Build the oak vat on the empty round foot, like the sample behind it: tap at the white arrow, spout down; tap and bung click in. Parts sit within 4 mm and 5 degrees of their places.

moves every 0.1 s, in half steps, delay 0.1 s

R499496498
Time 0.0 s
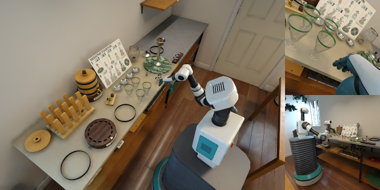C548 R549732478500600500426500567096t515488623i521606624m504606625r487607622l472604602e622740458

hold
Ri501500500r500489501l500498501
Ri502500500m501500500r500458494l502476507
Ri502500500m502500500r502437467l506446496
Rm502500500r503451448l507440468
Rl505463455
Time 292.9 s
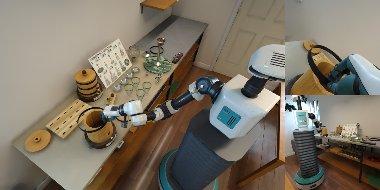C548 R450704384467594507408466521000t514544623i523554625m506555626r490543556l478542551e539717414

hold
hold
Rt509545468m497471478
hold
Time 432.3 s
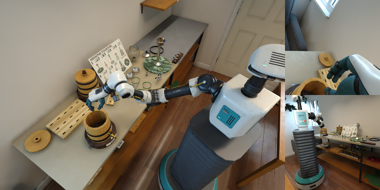C548 R438680385483598496404482480020t515530624i524565626m506565625r490540566l478539560e519694417

hold
R504496499 B500499499
B501496493
B501491485
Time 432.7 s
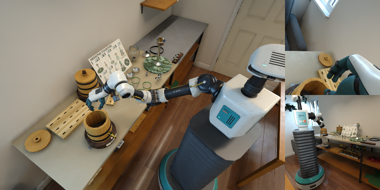C548 R438680386482598496404482481021t515529625i524565625m506565625r490540566l478539560e519694418

B502485476
B502480468
B503475460
B503470453
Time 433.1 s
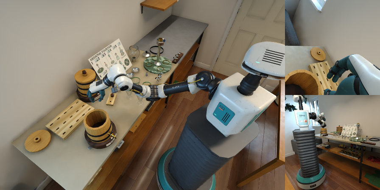C548 R434680408482598498402482489021t515529625i524565625m506565625r490540566l478539560e518694432

B503465445
B502462439
B503459432
B503456428
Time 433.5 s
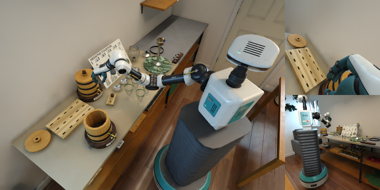C548 R433680451482598501402482506021t515529625i524565625m506565625r490540566l478539560e521694461

B503452422
B503450420
B503448416
B503447414
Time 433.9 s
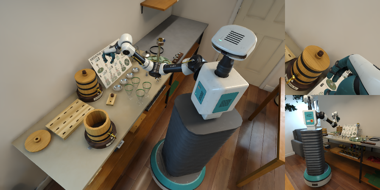C548 R442680500483598504405482525021t515529625i524565625m506565625r490540566l478539560e528694487

B503446413
B503446413
B503446413
B503447415
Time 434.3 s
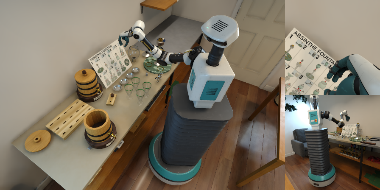C548 R470680564485598509416482551021t515529625i524565625m506565625r490540566l478539560e552694532

B503448416
B503451421
B503453425
B503456430
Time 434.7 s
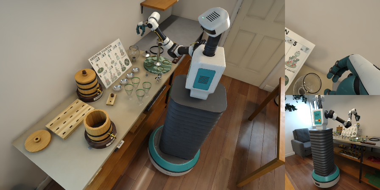C548 R506680610487598512430482569021t515529625i524565625m506565625r490540566l478539560e578694560

B503460435
B503464441
B502468447
B502472455
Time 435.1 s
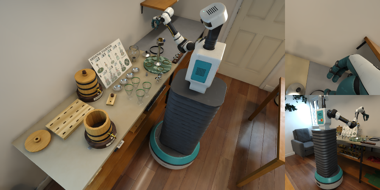C548 R536680635489598514441482579021t515529625i524565625m506565625r490540566l478539560e596694573

B502477463
B502482472
B502487479
B501493488
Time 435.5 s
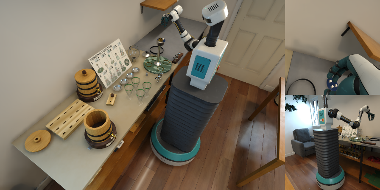C548 R559680649491598515450482585021t515529625i524565625m506565625r490540566l478539560e615694582

hold
hold
hold
hold
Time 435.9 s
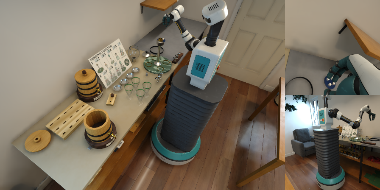C548 R560680649491598515451482585021t515529625i524565625m506565625r490540566l478539560e615694582

hold
hold
hold
hold
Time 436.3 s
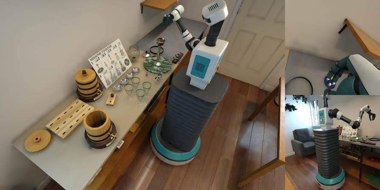C548 R560680650491598515451482585021t515529625i524565625m506565625r490540566l478539560e616694583

hold
R499520498500498500500
R501548502500496500500
R502580506500492500500
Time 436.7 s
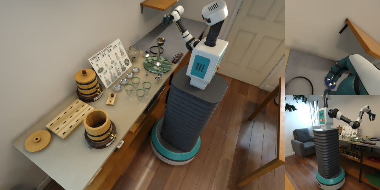C548 R560685650491598515450482585021t515529625i524565625m506565625r490540566l478539560e619696582

R500598506502490501500
R500610506502490501500
R500612506501490502500
R498610507501490502500
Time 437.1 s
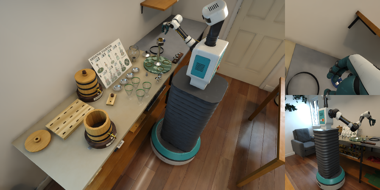C548 R560704652490598515445482581021t515529625i524565625m506565625r490540566l478539560e627701578

R498610509502490501500
R498612509502490501500
R500610508502490499500
R500606506500490500500
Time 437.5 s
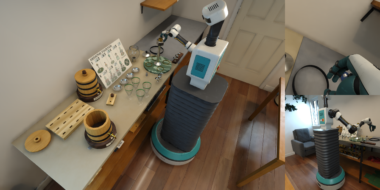C548 R559727654488598515439481577021t515529625i524565625m506565625r490540566l478539560e632708572

R499594504502492501500
R501576502
R500552500502498499500
R499522498
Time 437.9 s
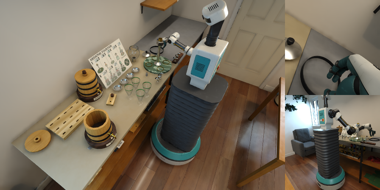C548 R559747656487598515435480574021t515529625i524565625m506565625r490540566l478539560e630713567

hold
hold
hold
hold
R501518498
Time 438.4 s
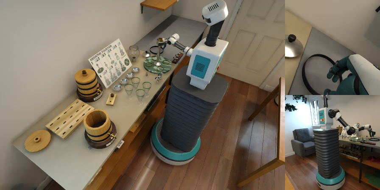C548 R559748656487598515435480573021t515529625i524565625m506565625r490540566l478539560e629713567

R505540496501500502500
R505554496
R506552498
R503546497
